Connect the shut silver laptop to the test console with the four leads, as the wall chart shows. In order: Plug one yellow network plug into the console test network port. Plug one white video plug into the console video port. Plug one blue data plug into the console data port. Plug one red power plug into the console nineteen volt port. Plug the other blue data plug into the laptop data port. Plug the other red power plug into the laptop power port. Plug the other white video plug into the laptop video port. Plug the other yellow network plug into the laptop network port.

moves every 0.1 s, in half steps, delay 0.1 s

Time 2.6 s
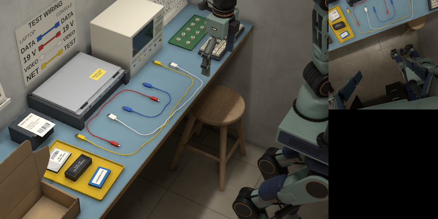C543 R553749571503600501555497583138e633698599

hold
B501501500
B502504500
B504508501
B506513501
B507517502
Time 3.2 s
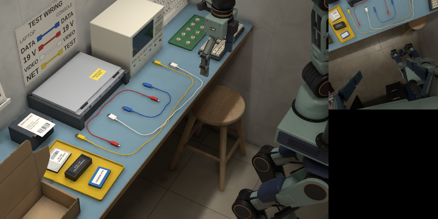C543 R552749570503600501555497583138e631698598

B509521502
B511524502
B513527502
B514530503
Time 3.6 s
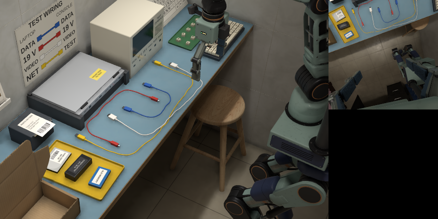C543 R543749563503600501555497584138e620698590

B515533503
B515535503
B516536503
B517537504
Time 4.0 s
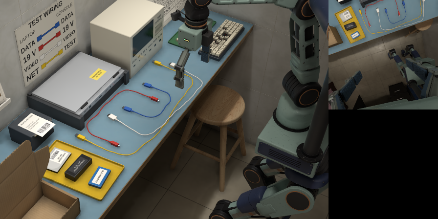C543 R531749555503600501554497584138e610698583

B518538504
B517538504
B517538503
B516536503
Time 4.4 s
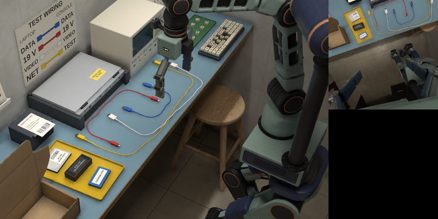C543 R515749542503600501553497585138e591698570

B516535503
B516534503
B514531503
B513528503
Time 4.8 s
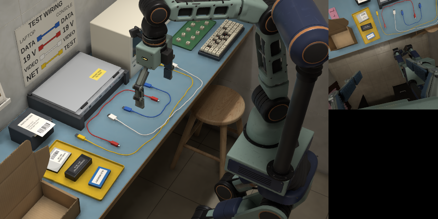C543 R501749531503600502552497585138e578698560

B512526503
B510522502
B508519501
B507515501
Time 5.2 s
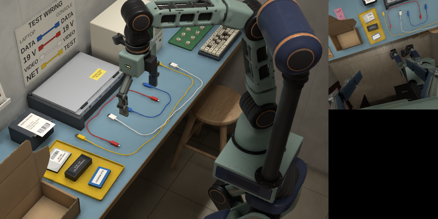C543 R493749524503600502552497586138e571698555

B505511501
B503507501
hold
hold
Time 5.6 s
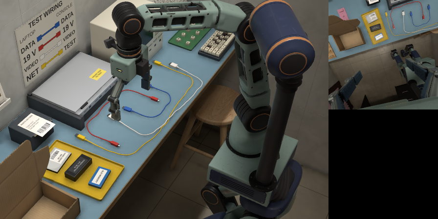C543 R488749521503600502551497586138e566698552

hold
hold
hold
hold
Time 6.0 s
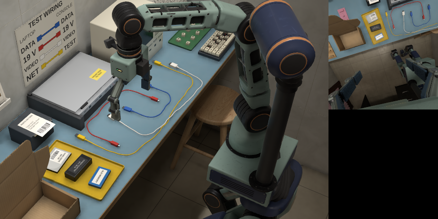C543 R489749521503600502551497586138e566698552

R500508500e500508500
R500524500e500524500
R500538500e500538500
R500548500e502542500
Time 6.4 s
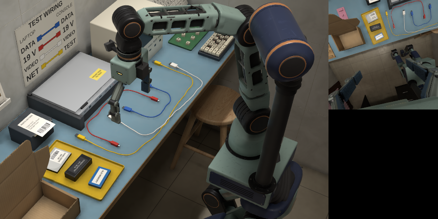C543 R488752521503600502551497586138e566701552

R500550500e502542500
R500548500e502542500
R500544500e500542500
R500542500e500542500
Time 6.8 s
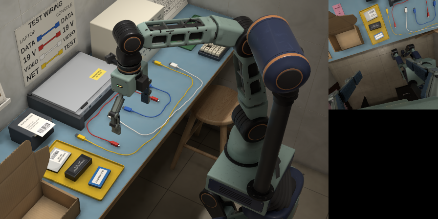C543 R489763521503600502551497586138e567710552

R500540500e500540500
R500538500e500540500
R500534500e498542500
R500522500e496536500
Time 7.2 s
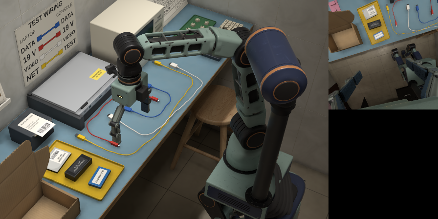C543 R489772521503600502551497586138e567719552

hold
hold
hold
hold
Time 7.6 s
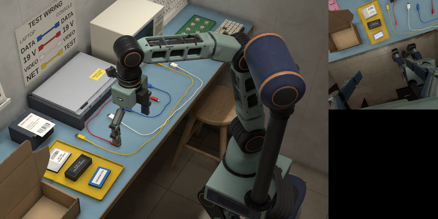C543 R489774521503600502551497586138e566723552

hold
R502492520500500500460
R506482543502500502460
R510476567502500504460
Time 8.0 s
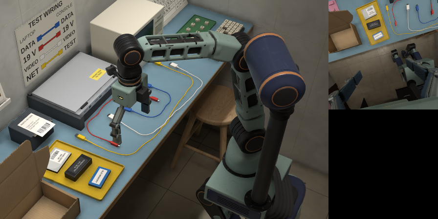C543 R489772524503600502551497586136e567723552

R513474579502500504460
R516476592504500504460
R518478598503500506460
R520482602503500506460
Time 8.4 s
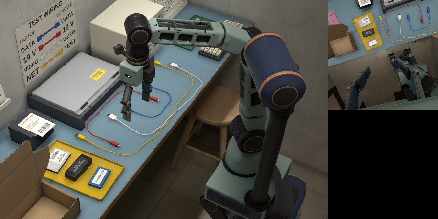C543 R492767542499600503551498586084e575722556

R517488604505500506460
R517494604505500506466
R519498604505500506500
R519502606505500506500
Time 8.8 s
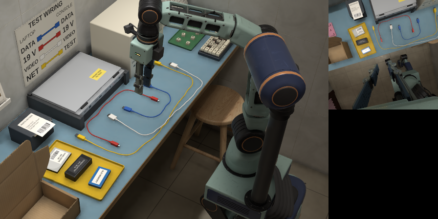C543 R496765565493600505551499586029e584721559

R519506604505500506500
R520508602507502507500
R519512604507502509500
R519516604505500508500
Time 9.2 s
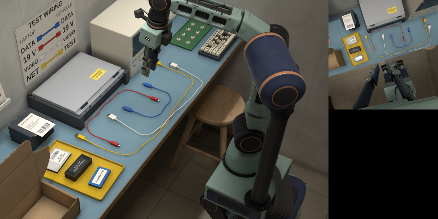C543 R501767590487599509552499586029e591721560

R520520602505500508500
R518522600507500509500
R518524598507500509500
R518528600505500508500
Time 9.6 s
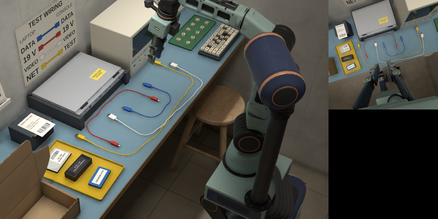C543 R504771610481597512551499586029e593721560

R518530600505500508500
R518534600507500509500
R518536596507500509500
R516540596505502508500
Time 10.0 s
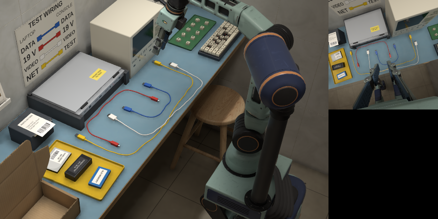C543 R508778632475596515551499586029e590721562

R516542598505502508500
R514546594507500509500
R514548594507500509500
R514550592505500508500
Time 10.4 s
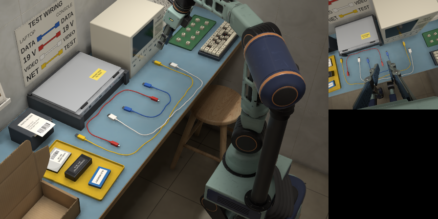C543 R512787653469593519551500586029e582721565

R512554591505500508500
R513558587505500508500e435516539
R511562585505502506500
R507566583505502506500
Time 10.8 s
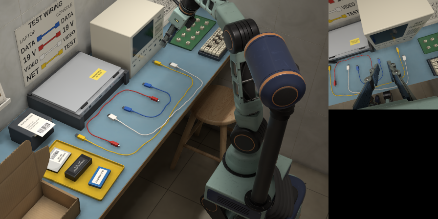C543 R515800672464591521551500586029e569724573

R507570581505500506500
R506574575505500506500
R502578568505500506500
R497582560503500506500
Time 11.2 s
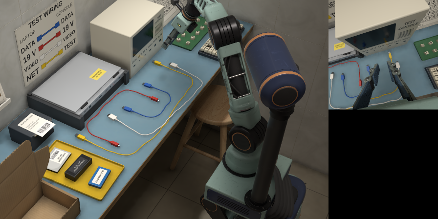C543 R517817691459588524551500586029e556732590

R496586552503500506500
R493582538
R490570523
R489548511
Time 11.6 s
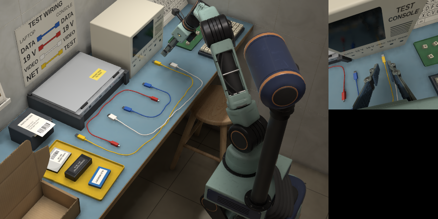C543 R517833700457587525551500586029e553738600

R494532505
hold
R498506500
hold
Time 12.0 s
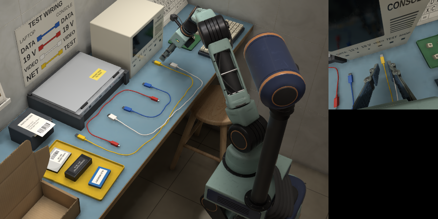C543 R516839701457587525551500586029e551741604

hold
R492508503
R483516507
R479526508
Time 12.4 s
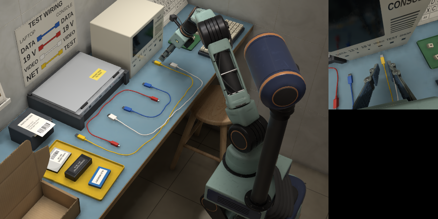C543 R514840701457587525551500586029e551742604

R479530508e481522514
R481530510500502502500
R483528509
R489522507
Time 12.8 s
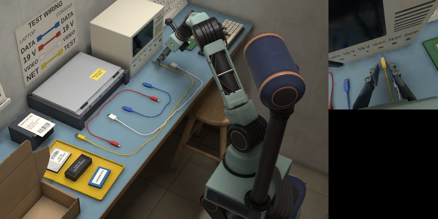C543 R510847704457587525552501586029e547747608

R492516503
R496508502
R498504502
R500502502
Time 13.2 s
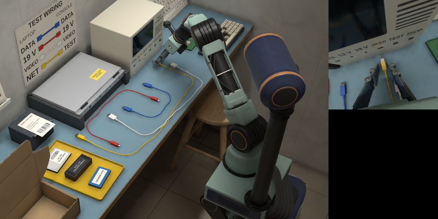C543 R509850704457586525552501586029e546748609

R500502502500500500471
R500500500
hold
hold
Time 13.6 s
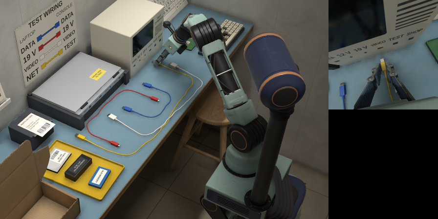C543 R509850704457586525552501586014e546748609

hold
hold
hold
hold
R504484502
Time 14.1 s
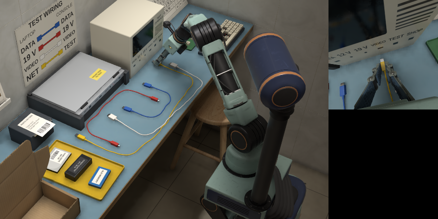C543 R509850704457586525552501586014e546748609

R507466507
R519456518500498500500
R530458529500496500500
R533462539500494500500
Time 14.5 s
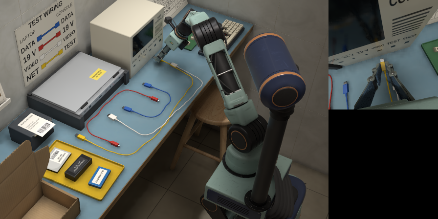C543 R510844706457586525551500586015e548747609

R525472540
R511486533502498500500
R498494524
R493498511
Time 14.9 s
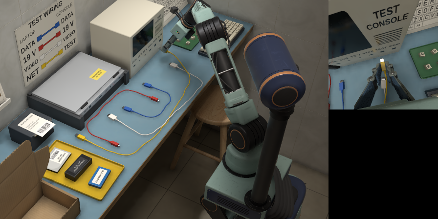C543 R516837715456586524548500587014e551750615

R498502504
hold
hold
R496498506
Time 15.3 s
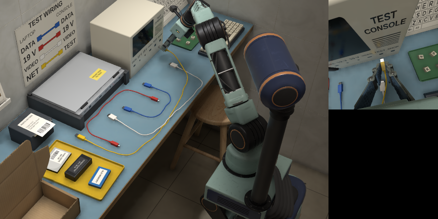C543 R515838716456586525549500587014e550751615

R489498511
R487500511
R487500507
R490500505
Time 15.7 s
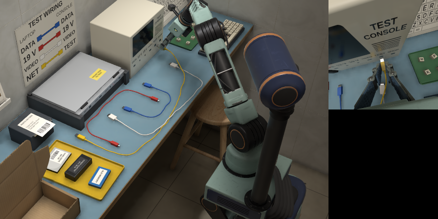C543 R513837718456586525549500587014e550752616

R489500507
R485500509
R481500510
R479498512
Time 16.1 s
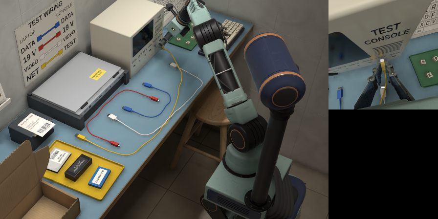C543 R511837719456586524549500587014e549754617

R477498514
hold
hold
R494500503
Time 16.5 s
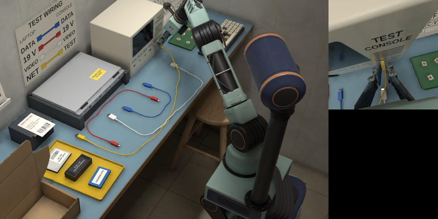C543 R509837720457587523548501588014e548756619

R504498498e497492494
R504498498
hold
hold
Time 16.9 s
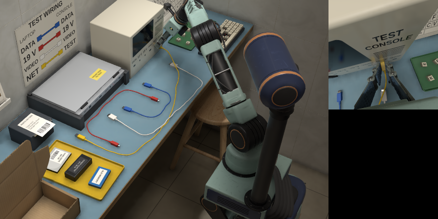C543 R508837720456586525549500587014e547755618

R502498498500500500511
hold
hold
hold
R506492497
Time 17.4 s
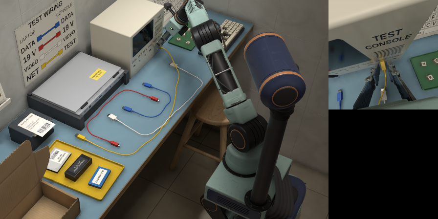C543 R509837720456586525549500587025e547755618

R515474491
R532464479500500500510
R550472458498504500500
R563484441498508500500
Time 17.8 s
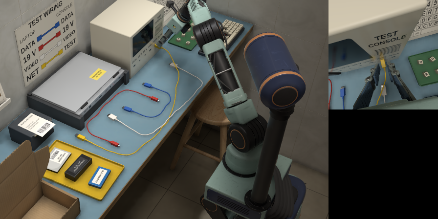C543 R512833718456586525549500587026e549751615

R570496430498510500500
R568512431498510498500
R555526444498510498500
R537536461
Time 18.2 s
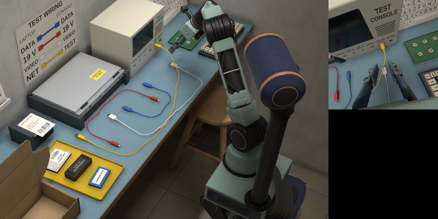C543 R528832702458586528556500583035e557737601

R518534481498504498500e496500496
R504526494
hold
hold
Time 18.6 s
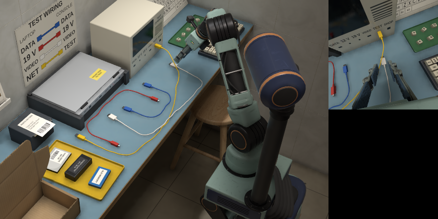C543 R532838698459587529558500581035e557737600

hold
hold
R510510495498500498495
R523520490495500494500
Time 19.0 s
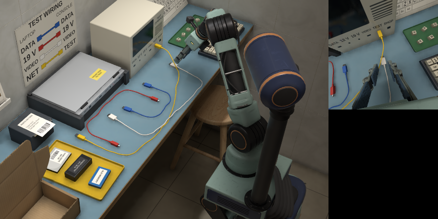C543 R533839698460587528558500581035e557737600

R529526488491500489500
R529528488491498487500
R521530490491498487500
R513532491493500489500
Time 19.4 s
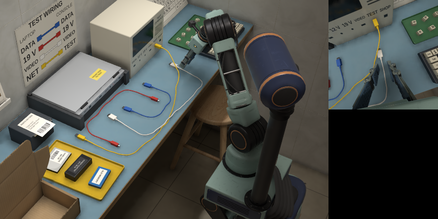C543 R538845695466591523558501582030e556738602

R492526501497500494500
R475518512498500498500
R464510519
R464504521
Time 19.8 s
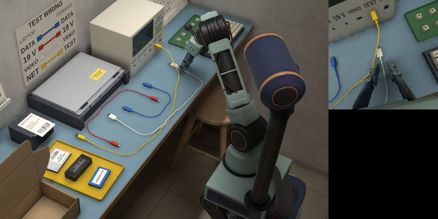C543 R535850697470593520558501582030e552742605

R464500521
R466498519
R473498516
R481500512e484512505
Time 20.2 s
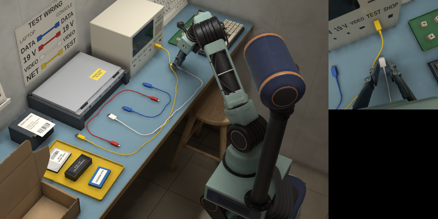C543 R528850701470593520557501582030e548746608

R489502507
R496502502
hold
hold
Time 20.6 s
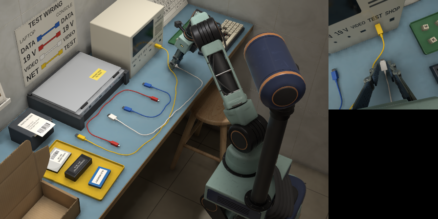C543 R526850702470593520557501582030e546747608

R500500502500500500470
hold
R500500500
hold
hold
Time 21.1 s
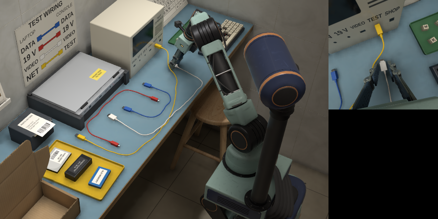C543 R526850702470593520557501582030e546747609

hold
hold
hold
hold
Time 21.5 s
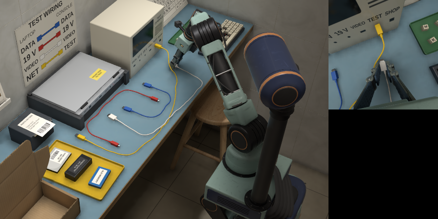C543 R526850702470593520557501582020e546747608

hold
R515498489
R530492478
R543480469
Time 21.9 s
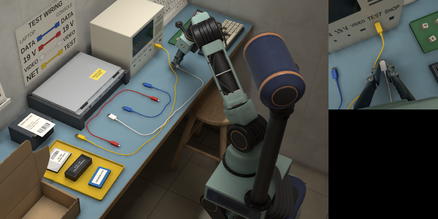C543 R528850701470593520558501582020e547747608

R541466469500498500500
R516450481498494500500
R484442501498492500500
R452454518498492498500
